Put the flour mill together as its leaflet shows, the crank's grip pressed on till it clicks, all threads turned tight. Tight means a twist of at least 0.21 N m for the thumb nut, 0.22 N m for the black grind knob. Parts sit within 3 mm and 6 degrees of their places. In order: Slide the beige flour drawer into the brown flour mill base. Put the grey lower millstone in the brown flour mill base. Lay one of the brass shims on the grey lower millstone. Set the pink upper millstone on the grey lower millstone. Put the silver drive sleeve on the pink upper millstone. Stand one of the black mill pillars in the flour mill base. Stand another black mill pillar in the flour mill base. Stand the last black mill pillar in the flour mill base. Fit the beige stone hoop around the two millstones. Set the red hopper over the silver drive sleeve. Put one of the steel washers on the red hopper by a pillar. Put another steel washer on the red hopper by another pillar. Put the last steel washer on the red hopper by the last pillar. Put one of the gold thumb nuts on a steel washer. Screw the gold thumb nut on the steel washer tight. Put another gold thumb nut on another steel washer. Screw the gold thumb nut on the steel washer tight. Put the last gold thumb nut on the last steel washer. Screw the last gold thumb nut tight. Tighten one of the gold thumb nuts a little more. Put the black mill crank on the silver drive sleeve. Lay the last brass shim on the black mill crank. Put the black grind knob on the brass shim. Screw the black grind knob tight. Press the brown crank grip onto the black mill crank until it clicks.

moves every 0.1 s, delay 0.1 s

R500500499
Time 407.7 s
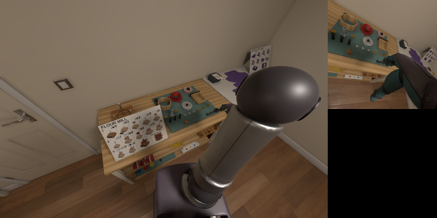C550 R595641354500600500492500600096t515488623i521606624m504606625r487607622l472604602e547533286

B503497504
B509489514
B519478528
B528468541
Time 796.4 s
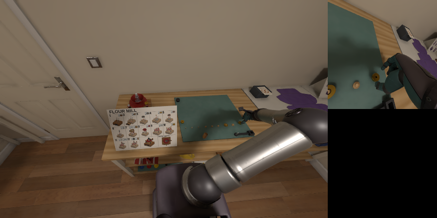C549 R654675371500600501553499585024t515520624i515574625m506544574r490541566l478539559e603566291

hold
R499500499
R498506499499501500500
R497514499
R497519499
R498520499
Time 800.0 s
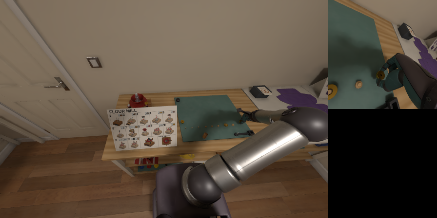C549 R653679371500600500554500584012t515529624i515565625m506545563r490543556l478542551e603567293

R485493500500498500500
R469487502500495500500
R450480504500492499500
R439477505500491499500
R433475505500490500500
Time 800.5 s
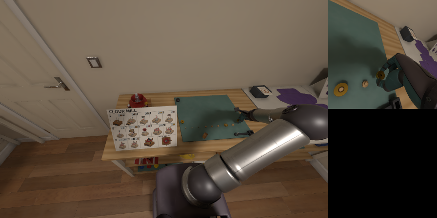C549 R646676371500600500550500587012t515529624i515565625m506545563r490543556l478542551e599563292

R431475505500490500500
R431475505500489501500
R430475506500489501500
R430474505500489501500
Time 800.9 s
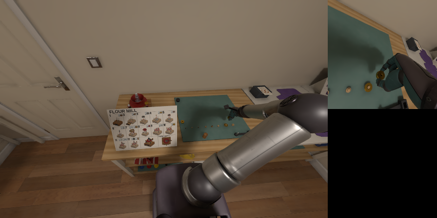C549 R624668373501600500540500592012t515529624i515565625m506545563r490543556l478542551e589553292

R430474505500489500500
R430474505500489500500
R431475505500489500500
R431475506500490500500
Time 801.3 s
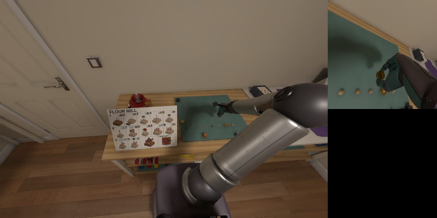C549 R602660375501600500528500596012t515529624i515565625m506545563r490543556l478542551e577544290

R431475506500490500500
R430475505500489501500
R431475505500489501500
R431475505500489501500
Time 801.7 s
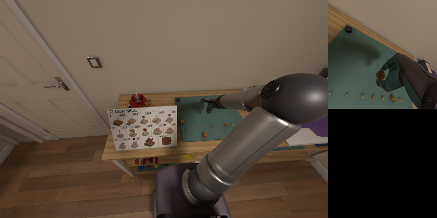C549 R580652377501600500517500599012t515529624i515565625m506545563r490543556l478542551e565538288

R431475505500490500500
R431475505500490500500
R431475505500489500500
R431475505500489501500
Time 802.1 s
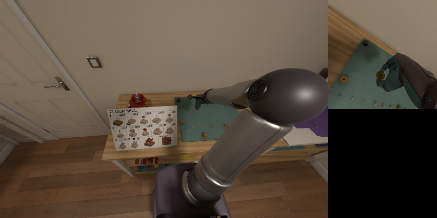C549 R557644379501600500505500600012t515529624i515565625m506545563r490543556l478542551e554534285

R432474506500489501500
R431475506500489500500
R431476506500489500500
R430478505500489500500
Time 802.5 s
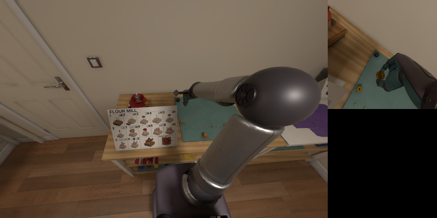C549 R535636381501600500493500600011t515529624i515565625m506545563r490543556l478542551e546532283

R430480505500489501500
R430484505500489501500
R429488506500489501500
R429491506500489500500
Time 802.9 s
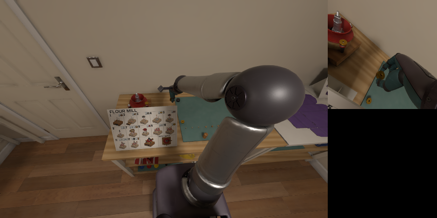C549 R512630383501600500481500598012t515529624i515565625m506545563r490543556l478542551e542532284

R428494506500489500500
R428498505500489500500e485510528
R428501505500489501500
R428505506500489501500
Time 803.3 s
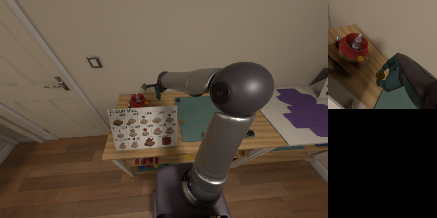C549 R489628386501600500469501595011t515529624i515565625m506545563r490543556l478542551e537534291

R429507506501489501500
R428510506501489500500
R429512505501489500500
R430513505500489500500
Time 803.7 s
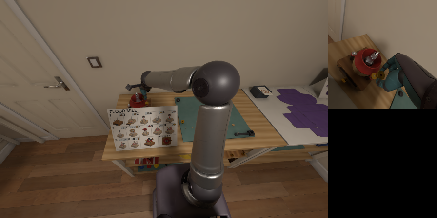C549 R462630388501600500456500590011t515529624i515565625m506545563r490543556l478542551e527541304

R432514505500489501500
R440521505500490501500
R451528504500492501500
R468532502
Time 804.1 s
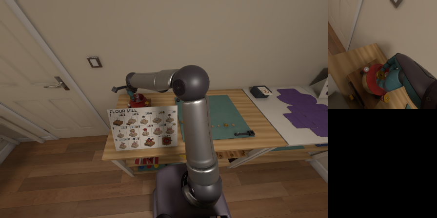C550 R437634390501600499446501584011t515529624i515565625m506545563r490543556l478542551e513546313

R483530501501497501500
R494520499
hold
hold
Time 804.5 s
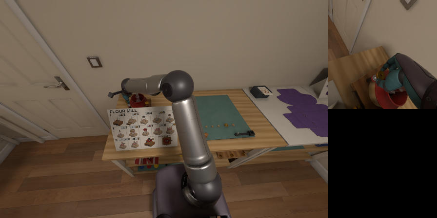C550 R428644391500600500442500581011t515529624i515565625m506545563r490543556l478542551e507552318

hold
hold
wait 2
R503499499
hold
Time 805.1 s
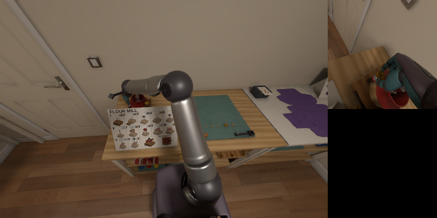C550 R428645391500600500442500581011t515529624i515565625m506545563r490543556l478542551e507553318

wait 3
R502499499
R502501499
R502503499
R502504499499500500500
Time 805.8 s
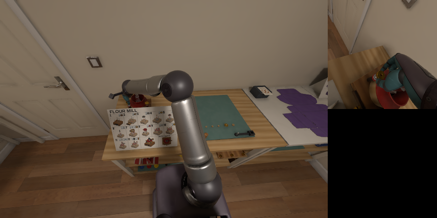C550 R429645391500600500442500581011t515529624i515565625m506545563r490543556l478542551e507552318

R502505499
R502505499
R501505499
R501505499t500512497i502489497
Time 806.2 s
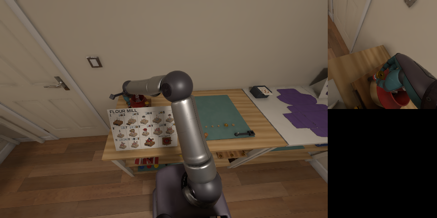C550 R429647391500600499442501581011t515529624i515565625m506545563r490543556l478542551e507553319

R501504499
hold
hold
hold
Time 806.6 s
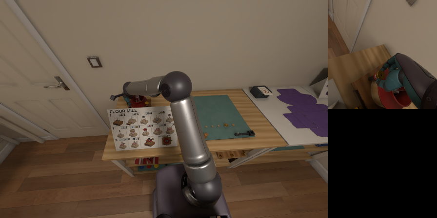C550 R429648391500600499442501581011t515529624i516566625m506545563r490543556l478542551e506554319

Rt501506498i501494498m500500501r500500501l500500501
Rt500496500i500504500m500500502r500499502
Rt498495500i502504500m500500503r500499503l500499502
Rt493497500i507502500m500500503l501499502
Rt487502500i512498500r500500502l501499502
Rt485507500i514494500m500500502
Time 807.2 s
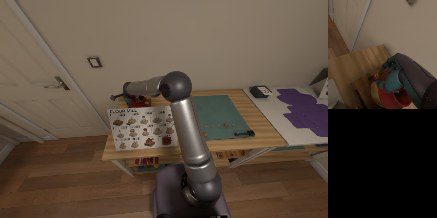C550 R429649391500600499442501581017t513525624i518569625m506545565r490542558l478541553e506554319

Rt490509500i510492500r500500502l500500501
Rt498510500i502491499m500500502l500500501
Rt506512500i495488498
Rt510512499i492487497
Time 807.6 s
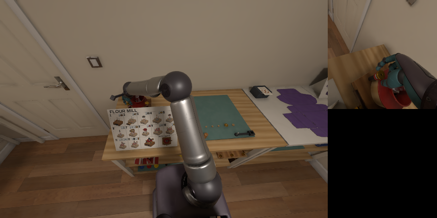C550 R429649391500600499442501581005t499533624i532561625m506545567r490541560l478541554e506554319

Rt511507499i494491497l501500501
Rt511507499r500500501
Rt511507498i494491496
Rt512508498i493491496
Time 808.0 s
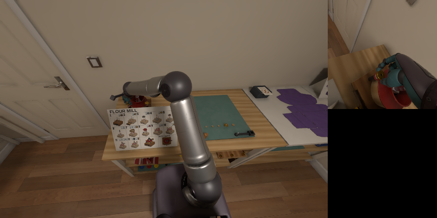C550 R429649391500600499442501581003t502535625i529560626m506545568r490542561l478541555e506554319

Rt513508497i493491496m500500501
Rt513510497i493490496
Rt513511496i494489496
Rt511512496i494488496
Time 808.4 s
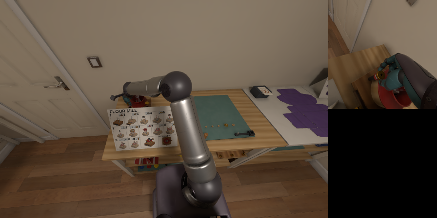C550 R429649391500600499442501581009t507530624i523564626m506545569r490542562l478541556e506554319

Rt510513496
Rt504499500i497501500
Rt502497500i499504500
Rt500496500
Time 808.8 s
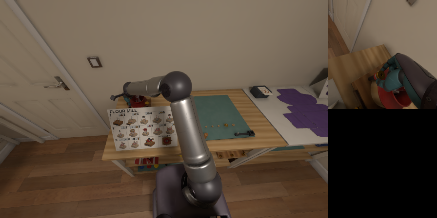C550 R429649391500600499442501581013t516528625i515567626m506545569r490542562l478541556e506554319

Rt495497500i504502500
Rt489501500i511499500
Rt484506500i516495500
Rt485508500i514492500
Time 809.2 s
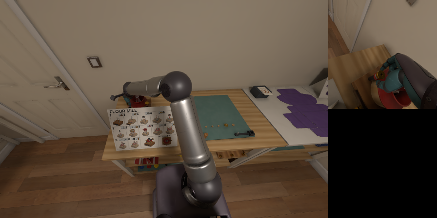C550 R429648391500600499442501581016t509526625i522569626m506545569r490542562l478541556e506554319

Rt494509499i506491499
Rt503511499i497489498
Rt510513499i493488497
Rt511508500
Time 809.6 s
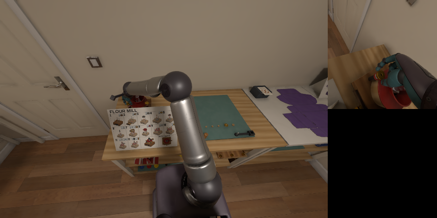C550 R429649391500600499442501581002t500535624i530559625m506545569r490542562l478541556e506554319

Ri494492497
Rt511507499i494492497
Rt511507498i493492496
Rt512508497i493491496
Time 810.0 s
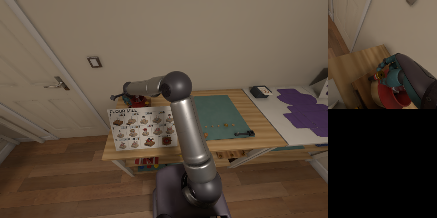C550 R429648391500600499442501581004t503534625i528561626m506545569r490542562l478541556e506554319

Rt512509497i493491496
Rt512511496i493490496
Rt511512496
Rt510513496i497488497
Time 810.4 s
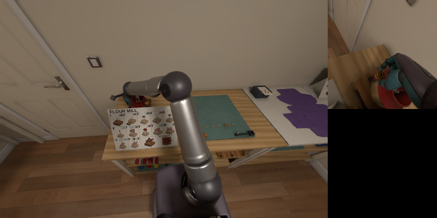C550 R429649391500600499442501581010t510530625i520565626m506545569r490542562l478541556e506554319

Rt504500500i497500500
Rt502497500i498503500
Rt501495500i498504500
Rt498496499i502503499
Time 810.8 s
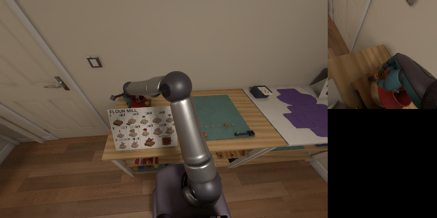C550 R429649391500600499442501581013t516528625i515567626m506545569r490542562l478541556e506554319

Rt491499500i508501500
Rt485504500i514496500
Rt484508500i515493500
Rt490509500i509491500
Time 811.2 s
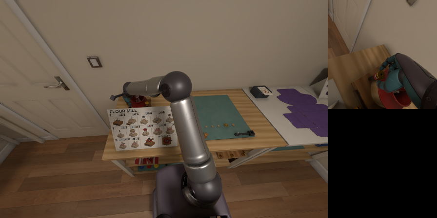C550 R429648391500600499442501581017t508525625i523569626m506545569r490542562l478541556e506554319

Rt500511500i501490499
Rt508513499i495488497
Rt511513498i493488496
Rt511507499i494491497
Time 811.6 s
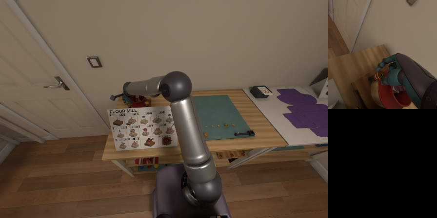C550 R429649391500600499442501581002t500535625i531560625m506545569r490542562l478541556e506554319

Rt511507499i494491497
Rt511507499i493491497
Rt512508498i493491496
Rt513509497i492491496
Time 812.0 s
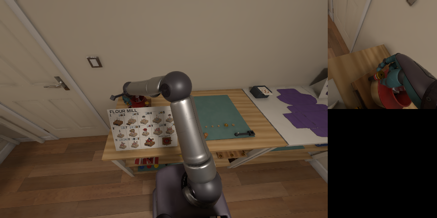C550 R429649391500600499442501581004t502534625i528561626m506545569r490542562l478541556e506554319

Rt514510497i493490496
Rt513511496i493489496
Rt511513496
hold
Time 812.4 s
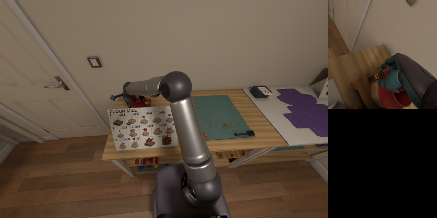C550 R429649391500600499442501581011t511529625i519565626m506545569r490542562l478541556e506554319

Rt503499500i498501500
Rt502496500i499504500
Rt500496500i499504500
Rt494498499i505502499
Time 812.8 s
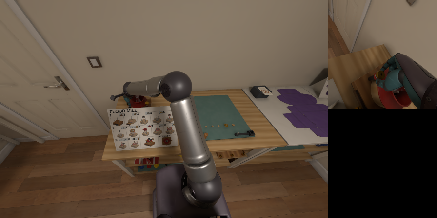C550 R429649391500600499442501581014t516527625i515568626m506545569r490542562l478541556e506554319

Rt487502500i512498500
Rt483506500i515494500
Rt487509500i512492500
Rt496510499i505491499
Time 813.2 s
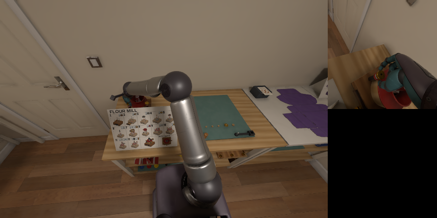C550 R429648391500600499442501581014t504527625i526568626m506545569r490542562l478541556e506554319

Rt505512499i497489498
Rt510513499i493487497
Rt511507500i493491498
Rt511507499
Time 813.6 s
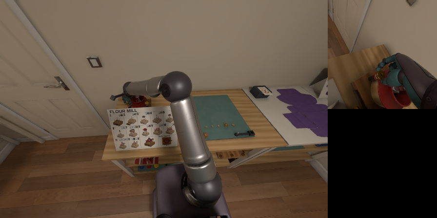C550 R429649391500600499442501581001t500536624i530559625m506545569r490542562l478541556e506554319

Rt512507499i494492497
Rt512508498i494491496
Rt512509497i493491495
Rt512510496i493490495
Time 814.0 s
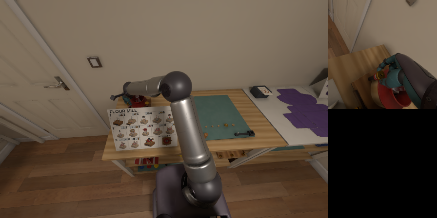C550 R429648391500600499442501581006t504533625i526562626m506545569r490542562l478541556e506554319

Rt512511496i494489496
Rt511512496i495488496
hold
Rt504499500i497501500
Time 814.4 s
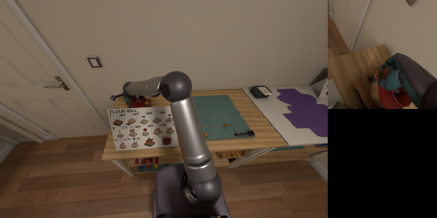C550 R429649391500600499442501581011t513529625i518565626m506545569r490542562l478541556e506554319

Rt502497499i498504500
Rt501496500i499505500
Rt497497500i503503500
Rt489500500i509500500
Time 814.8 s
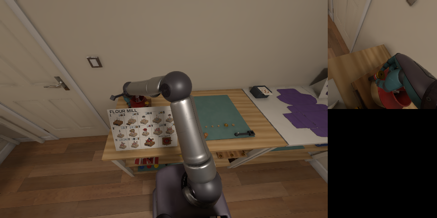C550 R429648391500600499442501581015t516527624i515569625m506545569r490542562l478541556e506554319

Rt484504500i515495500
Rt484508500i514492500
Rt492509500i508491500
Rt502511499i499490498
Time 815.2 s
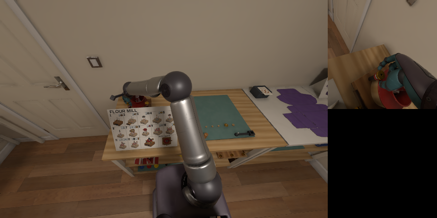C550 R429648391500600499442501581012t501528625i529566626m506545569r490542562l478541556e506554319

Rt509513499i493488497
Rt510512498i493488496
Rt511507499i494491497
Rt511507499
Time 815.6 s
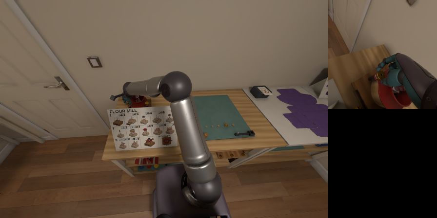C550 R429649391500600499442501581002t500536625i529560625m506545569r490542562l478541556e506554319

Rt512507499i494491497
R501499499t512508498i493491496
Rt513509497i492491496
Rt513510497i492490496
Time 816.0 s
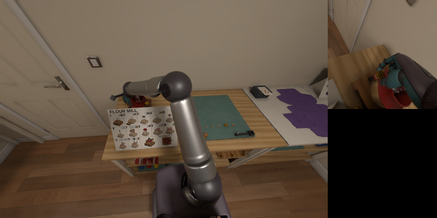C550 R429649391500600499442501581006t504532625i526562626m506545569r490542562l478541556e506554319

Rt513512496i494489496
Rt511513496i496488496
Rt509514496
Rt503498499i498502500
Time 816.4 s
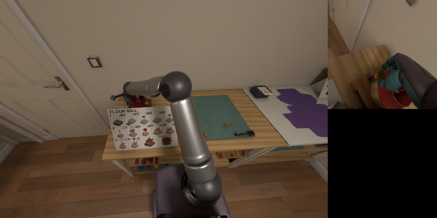C550 R429649391500600499442501581012t514529625i515566625m506545569r490542562l478541556e506554319

Rt501496499i499504500
Rt499496500i501504500
Rt493498500i507502500
Rt486503500i513497500
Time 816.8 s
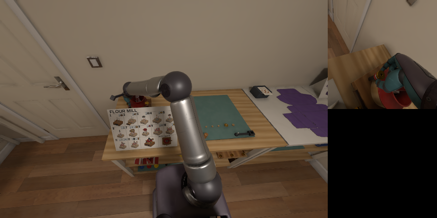C550 R429649391500600499442501581016t516526624i515569625m506545569r490542562l478541556e506554319

Rt483507500i515493500
Rt488509500i511491500
Rt498510500i503491499
Rt507512499i496489497
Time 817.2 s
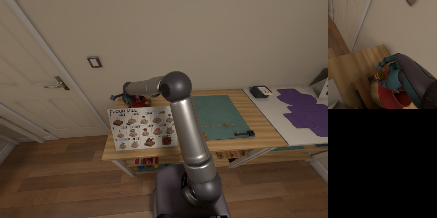C550 R429649391500600499442501581010t499530625i531564626m506545569r490542562l478541556e506554319

Rt511513498i493487496
Rt511507499i494491497
hold
Rt511507499i493492497
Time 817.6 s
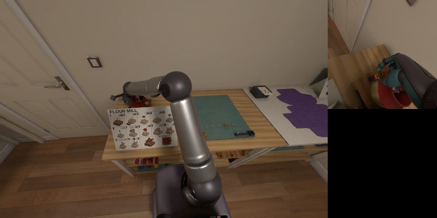C550 R429649391500600499442501581001t501536624i529559625m506545569r490542562l478541556e506554319

Rt512508498i493492497
Rt513508497i493492496
Rt513510497i493491496
Rt513511496i494490496
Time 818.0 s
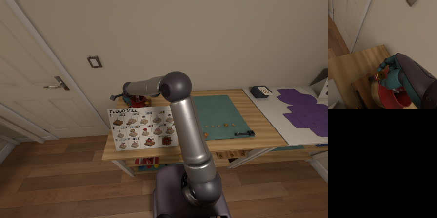C550 R429649391500600499442501581008t506531625i523563626m506545569r490542562l478541556e506554319

Rt511513496i494489496
Rt509514496i497488497
Rt504499500i498501500
Rt502496499i499504500
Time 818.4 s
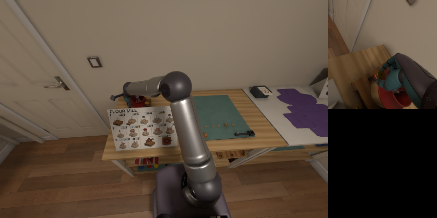C550 R429649391500600499442501581012t514529625i515566625m506545569r490542562l478541556e506554319

Ri499504500
Rt495497500i504503500
Rt488501500i511499500
Rt483506500i515494500
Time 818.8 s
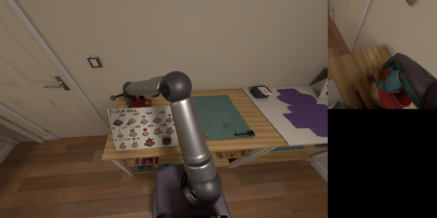C550 R429649391500600499442501581017t516525624i515570626m506545569r490542562l478541556e506554319

Rt485509500i514492500
Rt494509500i506491499
Rt504511499i498490498
Rt510513499i493487497
